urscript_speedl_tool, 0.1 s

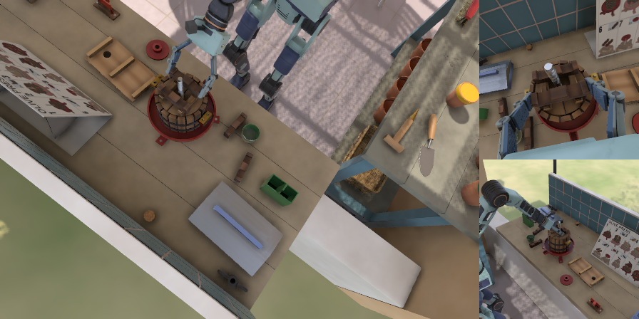R -34 799 448, -38 76 -53, -81 0 59, 109. Base. Camera 1019, 15 96 25, 99 -16 0

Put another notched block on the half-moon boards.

speedl(in_tool([0.001, 0.004, 0.004, 0.00, 0.00, 0.00]), a=5)
rq_move(74)
set_base([0.000, 0.000, 0.00])
